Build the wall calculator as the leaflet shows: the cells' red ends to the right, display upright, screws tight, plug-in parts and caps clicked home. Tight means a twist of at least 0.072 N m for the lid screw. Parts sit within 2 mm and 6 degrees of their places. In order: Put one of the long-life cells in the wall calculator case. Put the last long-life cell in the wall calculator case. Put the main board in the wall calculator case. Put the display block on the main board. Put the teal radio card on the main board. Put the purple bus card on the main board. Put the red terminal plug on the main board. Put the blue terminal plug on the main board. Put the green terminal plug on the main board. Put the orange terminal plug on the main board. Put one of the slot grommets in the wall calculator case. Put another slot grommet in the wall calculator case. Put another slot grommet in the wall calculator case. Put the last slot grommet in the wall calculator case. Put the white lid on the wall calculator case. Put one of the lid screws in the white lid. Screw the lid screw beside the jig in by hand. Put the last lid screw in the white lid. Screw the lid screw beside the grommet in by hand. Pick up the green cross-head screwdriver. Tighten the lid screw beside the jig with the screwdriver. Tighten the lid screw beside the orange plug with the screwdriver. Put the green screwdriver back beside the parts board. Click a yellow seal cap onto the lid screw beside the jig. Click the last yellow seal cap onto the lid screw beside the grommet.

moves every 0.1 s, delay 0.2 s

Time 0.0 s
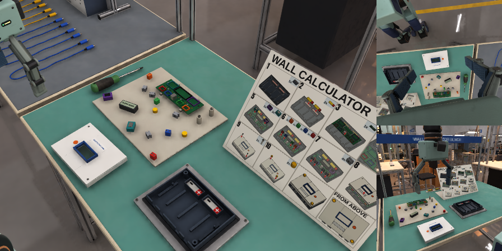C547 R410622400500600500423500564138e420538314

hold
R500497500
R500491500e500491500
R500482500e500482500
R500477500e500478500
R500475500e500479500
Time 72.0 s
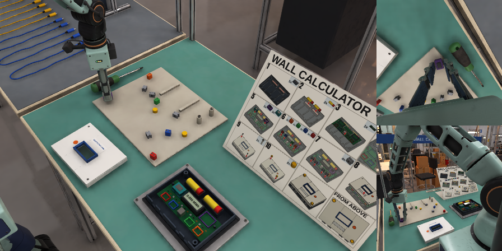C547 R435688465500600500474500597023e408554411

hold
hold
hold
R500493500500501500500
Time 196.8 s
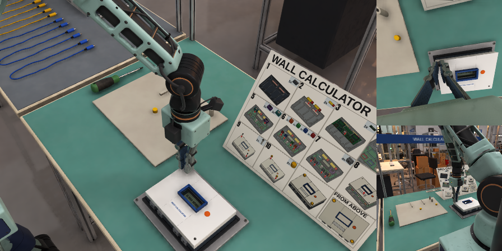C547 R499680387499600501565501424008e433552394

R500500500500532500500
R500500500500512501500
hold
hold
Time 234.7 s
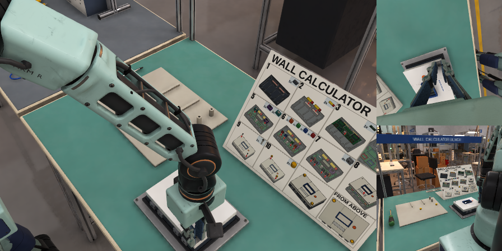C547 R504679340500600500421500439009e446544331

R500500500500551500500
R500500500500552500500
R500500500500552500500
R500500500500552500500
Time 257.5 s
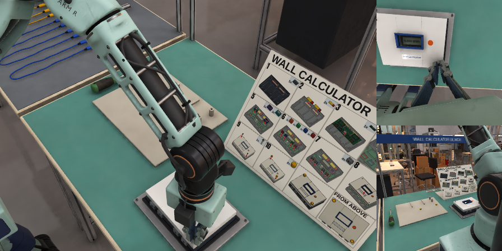C547 R504680340500600501580501440007e448553376

R500501501500552500500
R500501500500552500500
R500501500500552500500
R500501500500548500500
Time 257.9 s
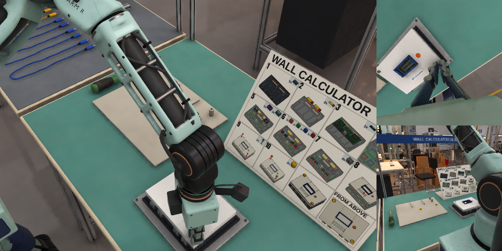C547 R504680340500600501515501401007e448559384

R500501500500530500500
hold
hold
R500501500500500500500
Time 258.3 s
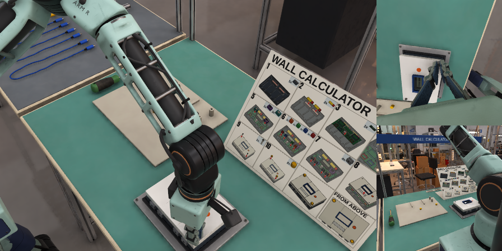C547 R504680340499600500453500412007e448564389

R500501500500500500514
R500501500500500500509
hold
hold
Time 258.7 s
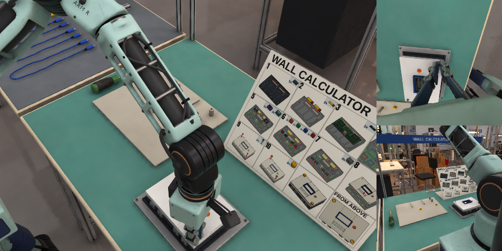C547 R504680340500600500452500412012e448564389

R500501500
R500501500500497500500
R500501500500491500500
R500501500500474500500
R500501500500457500500e500491490
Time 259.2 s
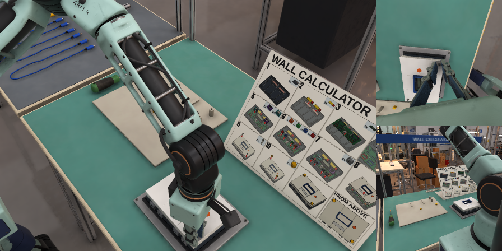C547 R504680340500600500453500412016e448563389

R500501499500450500500
R500501500500449500500
R500501500500447500500
R500501499500447500500
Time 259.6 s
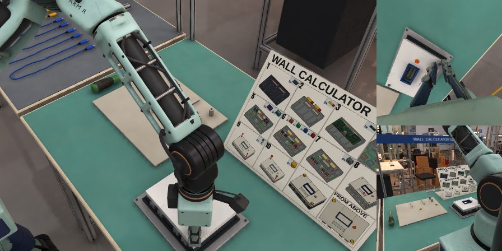C547 R504680340499600501505501400017e448560385

R500501499500448500500
R500501498500448500500
R500501499500448500500
R500501499500449500500
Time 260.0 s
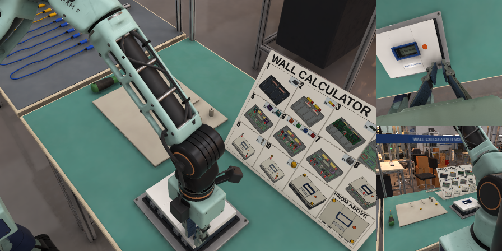C547 R504680340499600501574501433017e448554378

R500501500500447500500
R499501500500448500500
R499501499500448500500e500493483
R500501499501449500500
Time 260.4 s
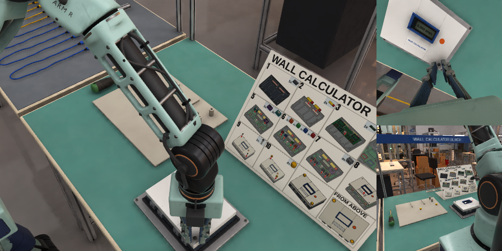C547 R504679340500600500600500504016e448549369

R500501499500448500500
R500501499500449500500
R499501501500448500500
R500501500500449500500
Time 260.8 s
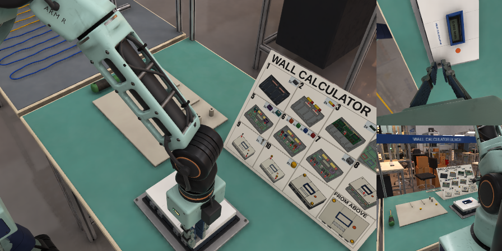C547 R504679340500600501568500574017e447546361

R501501500500449500500
R500501500500449500500
R499501499500448500500
R499501499500448500500
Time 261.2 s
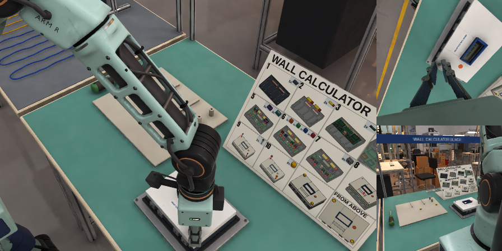C547 R504679340500600500496500600017e447544353

R500501499500448500500
R500501499500449500500
R500501499500449500500
R500501499500448500500
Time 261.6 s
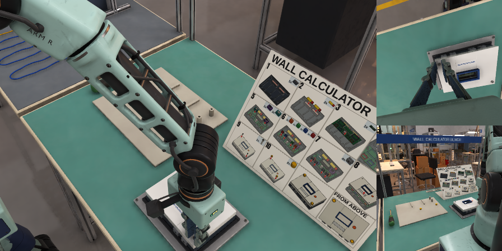C547 R504679340500600501427500568017e447543345

R499501499500448500500
R499501499500449500500e499501486
R500501500500449500500
R500501500500452500500
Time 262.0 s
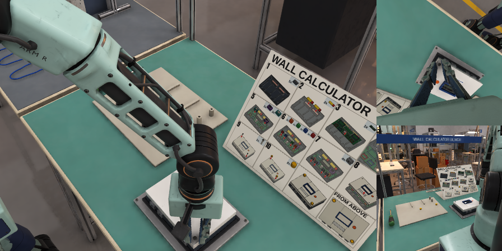C547 R504679340500600501400500497017e446543337

R500501500500470500500
R500501500500489500500
R500501501
R500500501500501500484
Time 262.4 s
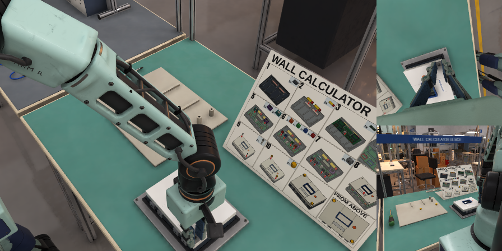C547 R504679340500600500422500437017e446544332

hold
hold
R500500500
hold
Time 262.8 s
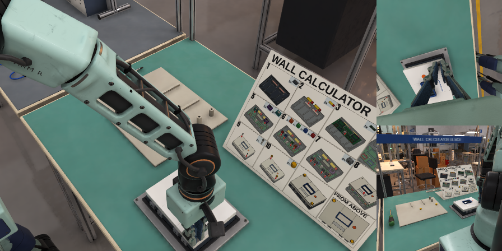C547 R504679340500600500423500437009e446544332

hold
hold
hold
R500500500501503500500
R500500500501508500500
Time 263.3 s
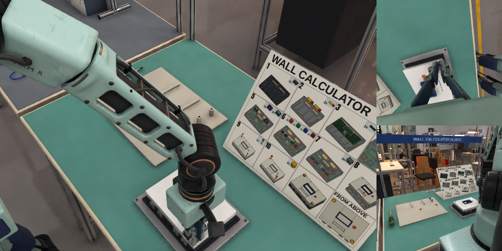C547 R504679340500600500422500437008e446544332

R500500500500525500500
R500500500500542500500
R500501500500551500500
R500501500500552501500
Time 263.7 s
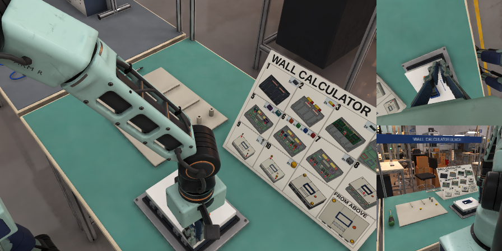C547 R504679340500600501413500451008e446543333

R500501500500552501500
R500501500499552501500
R500501500499552500500
R500501500500551500500
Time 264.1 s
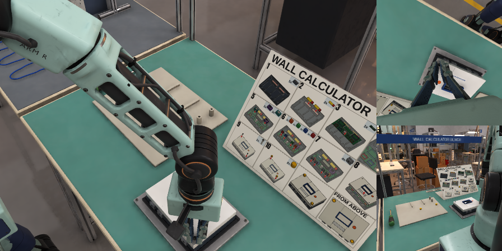C547 R504679340500600501403499526008e446543340

R500501500500552500500
R501501500500551501500
R501501500500551501500
R501501500500551500500
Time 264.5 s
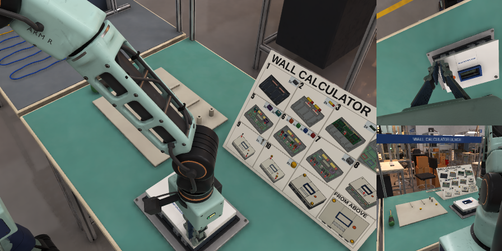C547 R504679340500600501451499587008e447543348

R500501500499552500500
R500501500499551500500
R500501500500551500500
R500501500500552500500e502507522
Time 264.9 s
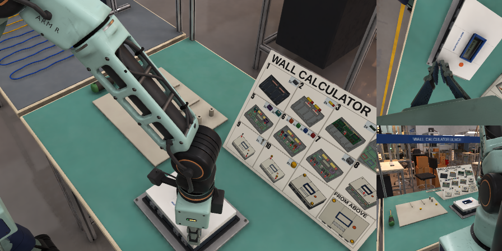C547 R504679340500600501526499597008e447545356

R500501500500552500500
R500501500500552501500
R500501500500552501500
R500501500499552500500
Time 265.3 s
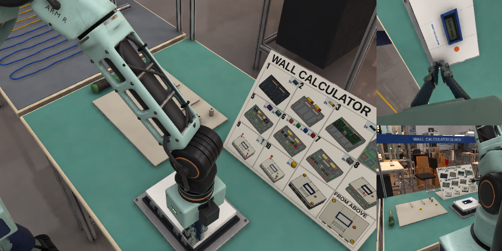C547 R504680340500600501586499551008e447547365

R500501500499551500500
R500501500500551501500
R500501500500552501500
R500501500499551500500
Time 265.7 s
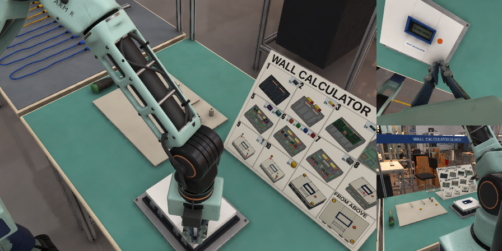C547 R504680340500600501597500476008e448551373

R500501500499551500500
R500501500500552500500
R500501500500553501500e501516519
R500501500500552501500
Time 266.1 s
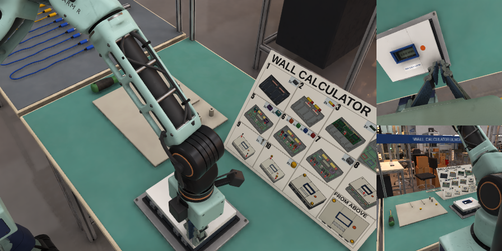C547 R504680340500600501552501415008e448556380

R500501500500551500500
R500501500500547500500
R499501501500530500500
hold
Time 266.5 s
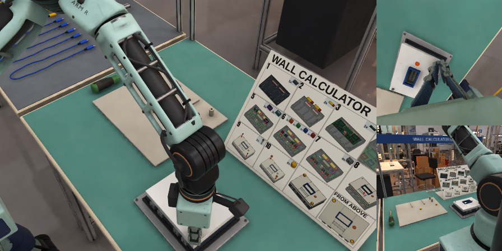C547 R504680340500600501476501403008e449562387

R500501501500502501500
hold
hold
R500501501500499500514
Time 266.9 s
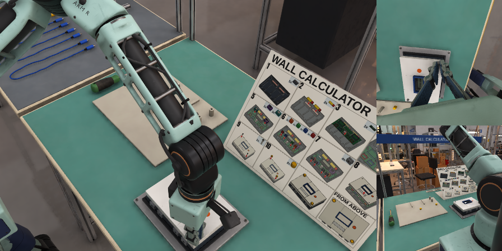C547 R504680340500600501451500413007e449564389

R500501501500499500510
hold
R499501500500500500500
R499500500
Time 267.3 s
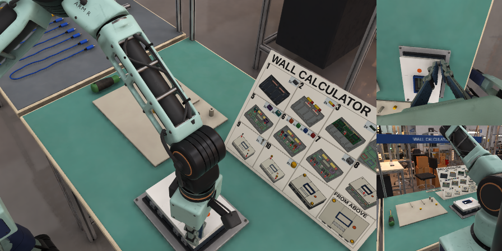C547 R504680340499600501452500412014e449564389

R499494500
R500487499500499500534
R499481501500493499500
R498478504501487499500
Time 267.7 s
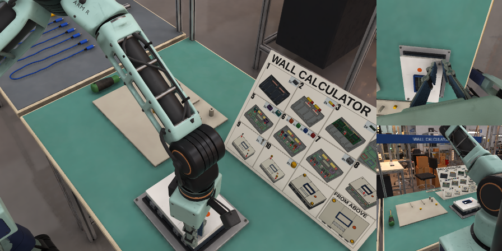C547 R504679340499600501452500412018e448563389

R496479508501484499500e486484499
R494481511501482499500e483483501
R491486516501482499500e482483501
R490489518501482498500e481483501
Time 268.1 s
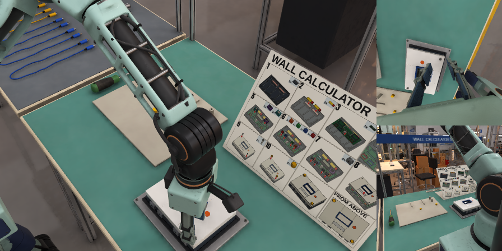C547 R503670342501600502467502406052e443557389

R489493519501482498500
R489496520500483498500
R489498521500482499500
R489499521500482499500
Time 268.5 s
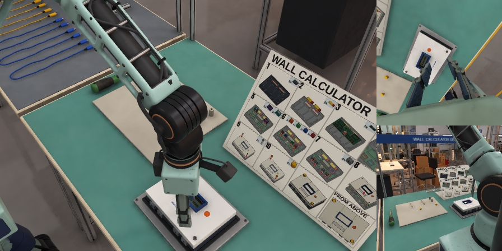C547 R499665349503600504494504400051e435549389

R489499520500483498500
R489500521501483498500
R489500521501482498500
R489500521500482498500
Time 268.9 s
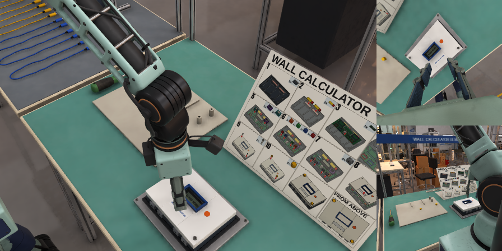C547 R494664358505600505521503402051e427544389

R488500521500482498500
R488500521500483498500
R489499520500483497500
R489500521500482497500
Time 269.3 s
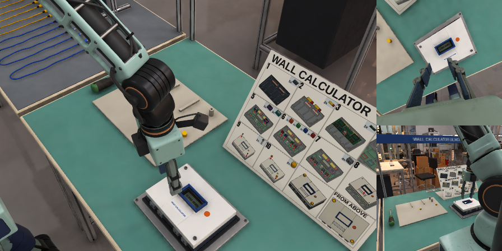C547 R489664368507600507547503412051e420539388

R489500521500482498500
R489500521499483498500
R489500521499483497500
R488499521500482497500
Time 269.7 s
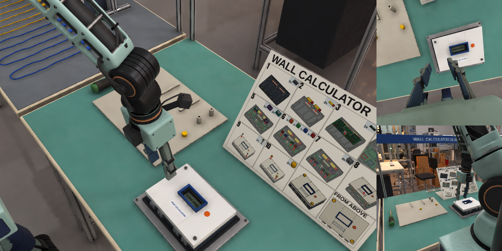C547 R484664376509599509568500427051e414535385

R489500520500483497500
R489500521499483497500
R488500521499482497500
R488500521499482497500
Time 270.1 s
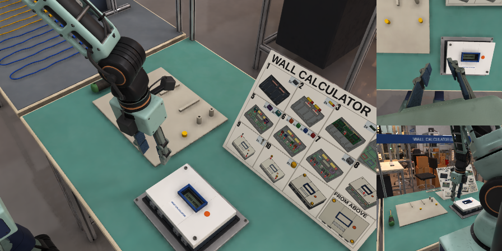C547 R479664385511599510585496448051e409532383

R489500520499482497500
R489499521499482497500
R489500521499483496500
R489500521499483496500
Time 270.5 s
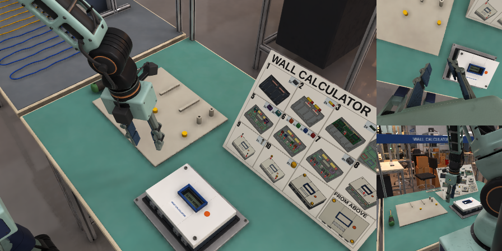C547 R474664395513598512596491472051e405530381

R489500521498483497500
R489500521498483497500
R488500521499482496500
R488500520499483496500
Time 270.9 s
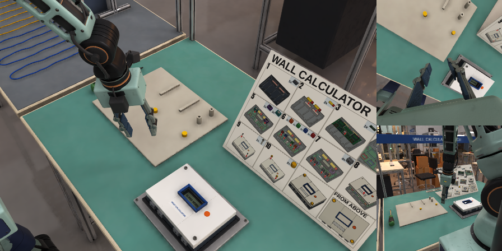C547 R469664404515598513599485498051e402529381

R489499520498483496500
R489499521498483496500
R489500522498482496500
R489500521498483496500
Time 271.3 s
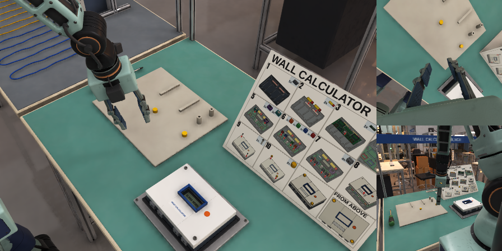C547 R464664412518597515595479525051e399529380

R489500521498483496500
R488500521498483496500
R489500520498483496500
R489500521498483495500
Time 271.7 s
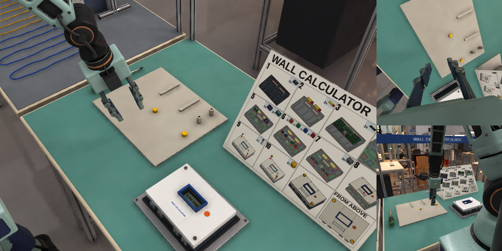C547 R459664422520597517583475549051e396529382

R489500521498483495500
R488499521497483496500
R489499520497483496500
R489500521497483495500
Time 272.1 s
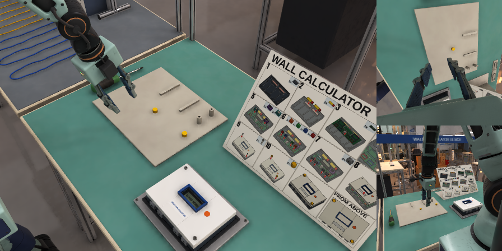C547 R454664431522596519566472570051e394529383

R489500521498483495500
R488500521497483495500
R489500520497483495500
R489500521497483495500
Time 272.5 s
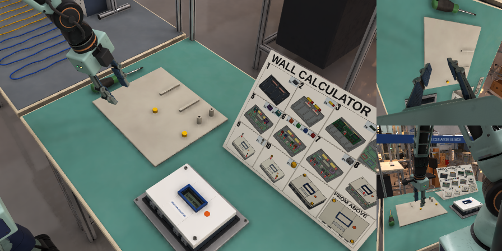C547 R449664440523595520543471585051e391531386

R489500521497483495500
R489500521497484495500
R488500520497484495500
R488500521497483495500
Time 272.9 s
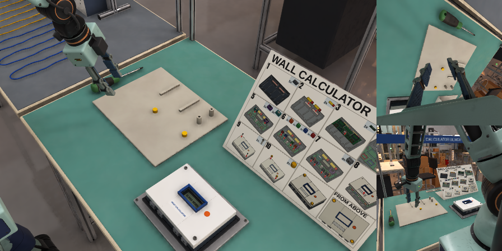C547 R445663449525594522518473595051e388532389

R489500521496483495500
R489500521496484494500
R488500521496483494500
R489500520497484494500
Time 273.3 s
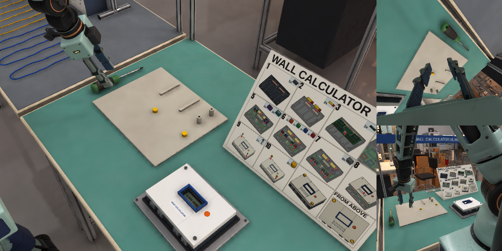C547 R440664458527593523492478597051e385534393

R490501520497484495500
R489502521496483495500
R489505521496483494500
R489508519496484494500
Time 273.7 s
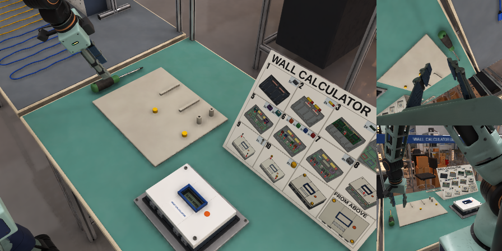C547 R435664467529592525466486593051e382537396

R490511518496484494500
R492515515496485494500
R494522512498490496500
R495526510500496498500
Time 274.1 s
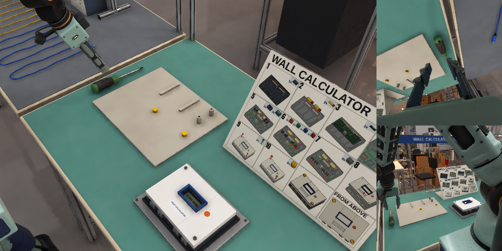C547 R430667476531591526443496582051e379541402

R498522504500499500500
R499514501
R500506500
hold
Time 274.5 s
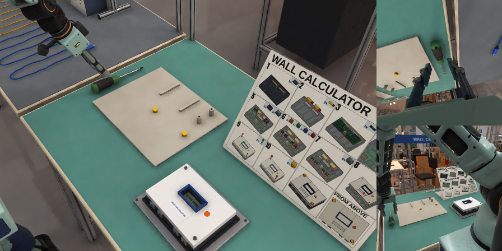C547 R428677479532591527436500577051e378548409

hold
hold
hold
R500504500
R499510500
